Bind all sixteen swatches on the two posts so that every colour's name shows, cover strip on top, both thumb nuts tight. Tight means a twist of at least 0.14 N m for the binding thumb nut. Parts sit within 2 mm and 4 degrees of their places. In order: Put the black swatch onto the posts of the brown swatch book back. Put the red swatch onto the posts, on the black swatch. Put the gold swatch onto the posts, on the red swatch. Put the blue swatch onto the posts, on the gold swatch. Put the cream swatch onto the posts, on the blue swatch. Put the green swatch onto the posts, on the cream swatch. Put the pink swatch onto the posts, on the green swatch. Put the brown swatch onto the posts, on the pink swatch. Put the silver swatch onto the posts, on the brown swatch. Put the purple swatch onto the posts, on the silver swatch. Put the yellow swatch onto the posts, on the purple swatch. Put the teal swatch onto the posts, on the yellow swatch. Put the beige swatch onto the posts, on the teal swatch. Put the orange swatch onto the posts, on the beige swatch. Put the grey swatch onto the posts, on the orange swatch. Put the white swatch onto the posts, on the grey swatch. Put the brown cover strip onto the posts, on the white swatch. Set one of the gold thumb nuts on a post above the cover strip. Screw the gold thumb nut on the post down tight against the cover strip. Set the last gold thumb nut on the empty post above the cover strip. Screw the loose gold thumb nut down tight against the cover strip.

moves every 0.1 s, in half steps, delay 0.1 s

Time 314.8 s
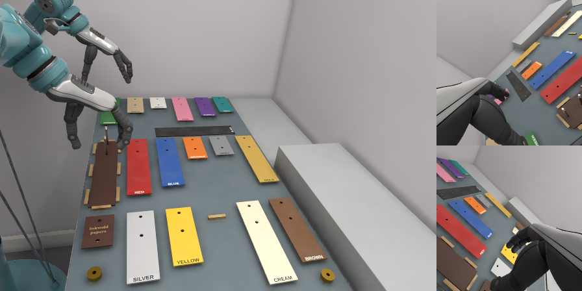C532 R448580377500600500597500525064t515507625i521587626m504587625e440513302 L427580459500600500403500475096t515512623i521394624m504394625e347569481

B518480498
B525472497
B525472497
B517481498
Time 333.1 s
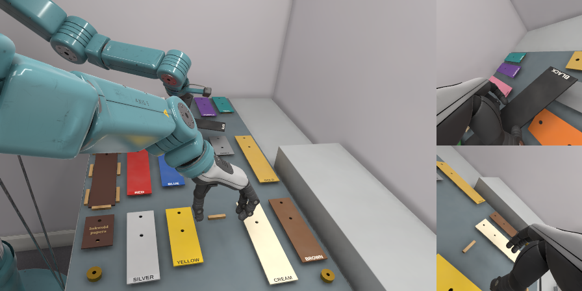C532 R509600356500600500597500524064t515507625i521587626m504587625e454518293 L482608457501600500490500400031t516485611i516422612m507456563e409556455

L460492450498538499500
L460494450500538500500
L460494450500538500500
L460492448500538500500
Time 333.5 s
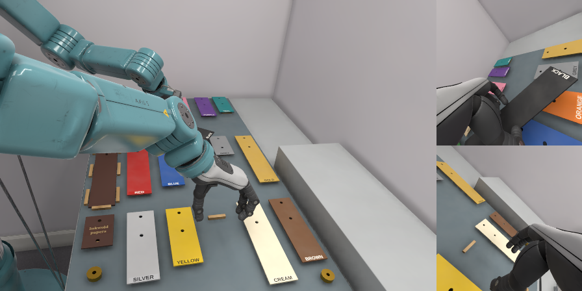C532 R509600356500600500597500524064t515507625i521587626m504587625e454518293 L473607447502600499463500407031t516485611i516422612m507456563e400563461

L461492450500538500500
L461494450498538499500e476504523
L460494450498538499500
L460492450500538500500
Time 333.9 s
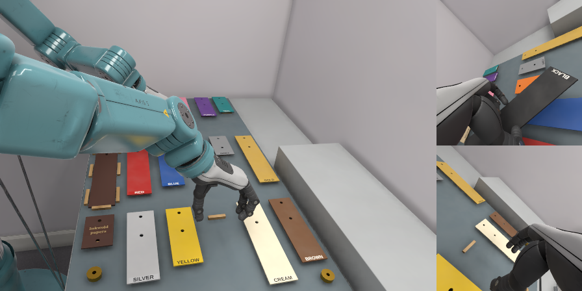C532 R509600356500600500597500524064t515507625i521587626m504587625e454518293 L464605436502600499438500422031t516485611i516422612m507456563e393565465

L460494450500538500500
L461494450498538499500
L461492450498538499500
L461492452499536502500
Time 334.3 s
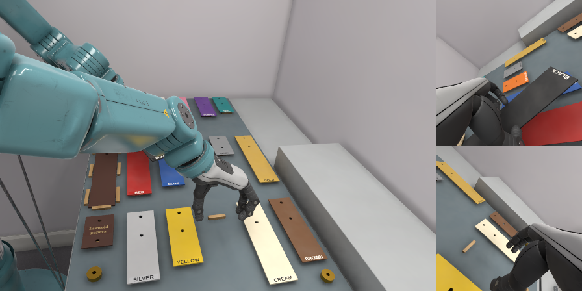C532 R509600356500600500597500524064t515507625i521587626m504587625e454518293 L456604425503600498418501443031t516485611i516422612m507456563e389566469

L463494453499534502500e496498511
L469494460500530500500
L474494468500526500500
L482496476498518499500
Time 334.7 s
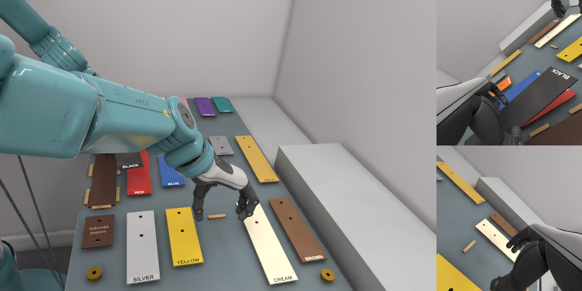C532 R509600356500600500597500524064t515507625i521587626m504587625e454518293 L448602415502600498406501465031t516485611i516422612m507456563e387566471

L487498484498512499500
L493500491
hold
L500500500
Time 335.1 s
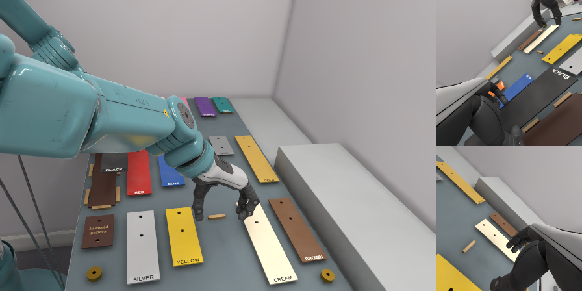C532 R509600356500600500597500524064t515507625i521587626m504587625e454518293 L445602411502600497403501475031t516485611i516422612m507456563e386566471

hold
hold
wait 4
L486498497
L471498493502500501500
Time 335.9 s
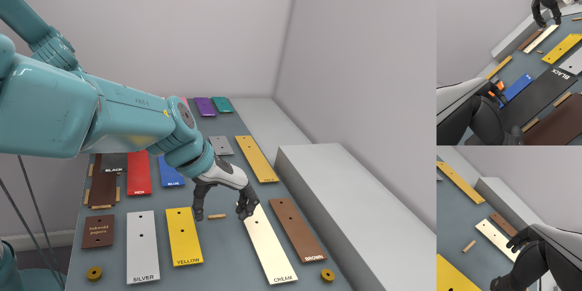C532 R509600356500600500597500524064t515507625i521587626m504587625e454518293 L445602411502600497403501474031t516485611i516422612m507456563e386566471

L466504493
L470510495
L480516496
L490518498
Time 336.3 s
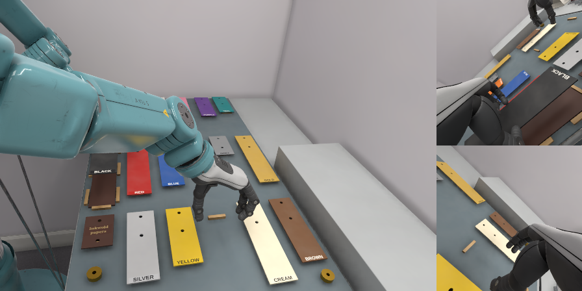C532 R509600356500600500597500524064t515507625i521587626m504587625e454518293 L439602410502600497403501474031t516485611i516422612m507456563e383568471

L496514499
hold
hold
hold
